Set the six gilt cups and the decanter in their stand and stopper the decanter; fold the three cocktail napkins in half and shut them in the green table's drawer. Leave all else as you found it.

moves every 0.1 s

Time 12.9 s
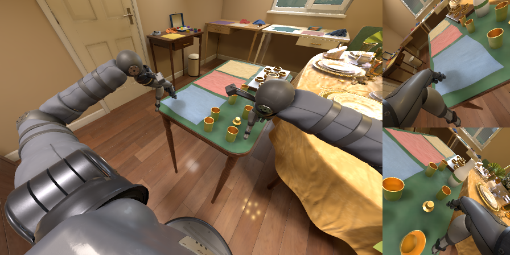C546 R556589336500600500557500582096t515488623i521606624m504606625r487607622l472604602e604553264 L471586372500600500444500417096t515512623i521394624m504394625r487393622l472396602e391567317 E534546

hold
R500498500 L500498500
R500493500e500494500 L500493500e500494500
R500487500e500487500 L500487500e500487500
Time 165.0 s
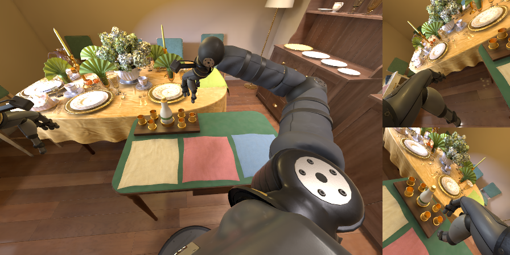C545 R499575371500600502454498589042t515518624i524575625m507575625r490540566l478539560e587551337 L377584323501600500539500408096t515512623i521394624m504394625r487393622l472396602e381517222 E462545

R521499485
R515499490499499499500
R510499494499499499500
R505499497
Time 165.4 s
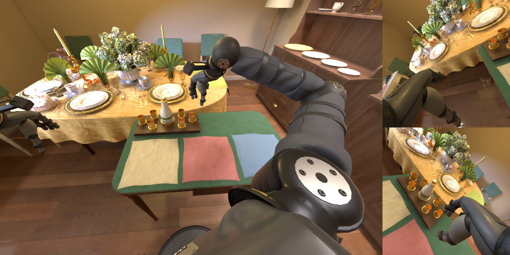C545 R507574366500600501452500588042t515518624i524575625m507575625r490540566l478539560e594552332 L377584323501600500539500408096t515512623i521394624m504394625r487393622l472396602e382517222 E462545

hold
R500500500
hold
hold
B498500498
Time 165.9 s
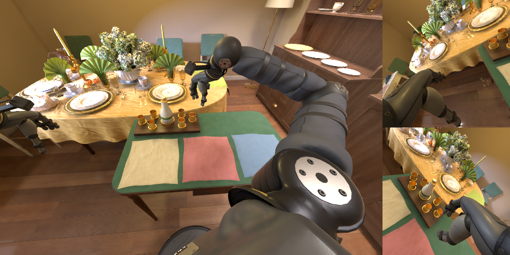C545 R507574366500600500452500588042t515518624i524575625m507575625r490540566l478539560e595552332 L377584323500600500539500408096t515512623i521394624m504394625r487393622l472396602e382516222 E462545

B490500491
B479500480
B469501469
R505498497 L505496498 B460502459
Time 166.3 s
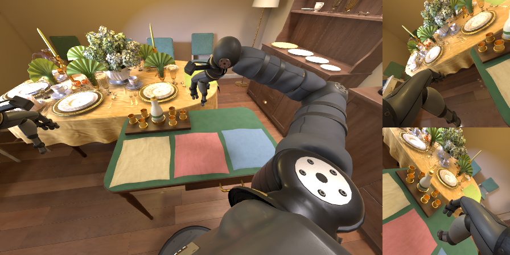C545 R507574366501600500452500588042t515518624i524575625m507575625r490540566l478539560e592552335 L377584323501600500539500408096t515512623i521394624m504394625r487393622l472396602e381517221 E462545

B451502453
R502499499 B444503449
B440503443
B437504439
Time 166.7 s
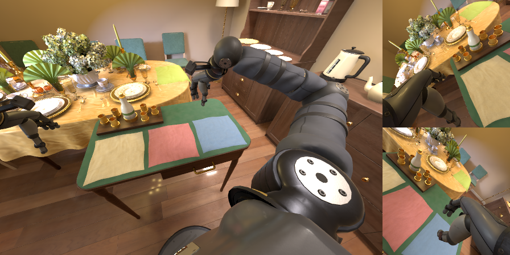C545 R508574366500600500452500588042t515518624i524575625m507575625r490540566l478539560e590552336 L377584323501600500539500408096t515512623i521394624m504394625r487393622l472396602e380516222 E462545

B435504438
B435504439
R500500499 B437503442
B441503445
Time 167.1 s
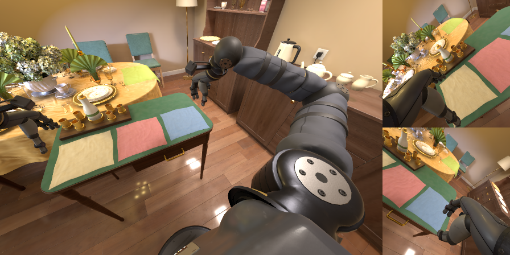C545 R508574366500600500452500588042t515518624i524575625m507575625r490540566l478539560e590552336 L377584323500600500539500408096t515512623i521394624m504394625r487393622l472396602e379516222 E462545

B446503449
R498500500 B453502455
B462502465
R497500501 B472501473
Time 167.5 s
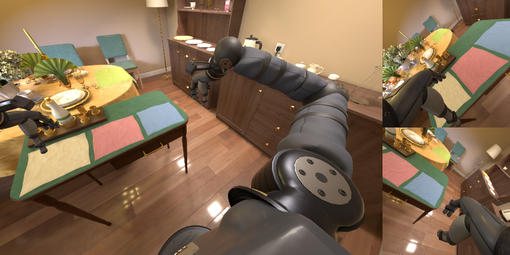C545 R507574366500600501452499588042t515518624i524575625m507575625r490540566l478539560e592552334 L377584323500600500539500408096t515512623i521394624m504394625r487393622l472396602e380516223 E462545

L497502501 B482501484
R495501502 L496502500 B492501494
hold
hold
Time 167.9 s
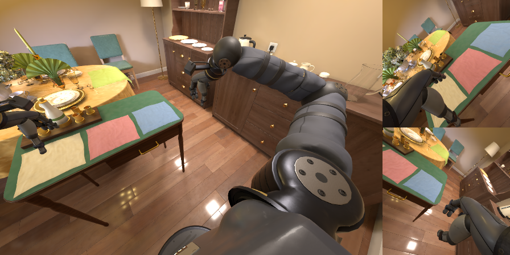C545 R507574366500600500452500588042t515518624i524575625m507575625r490540566l478539560e595552332 L377584323500600500539500408096t515512623i521394624m504394625r487393622l472396602e382516222 E462545

hold
hold
hold
hold
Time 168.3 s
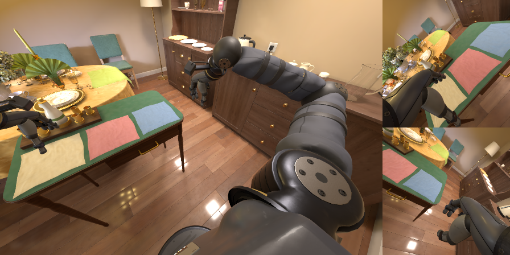C545 R507574366500600500452500588042t515518624i524575625m507575625r490540566l478539560e594552332 L377584323500600500539500408096t515512623i521394624m504394625r487393622l472396602e381516222 E462545

hold
B500500500 E501500
E516502
E545507
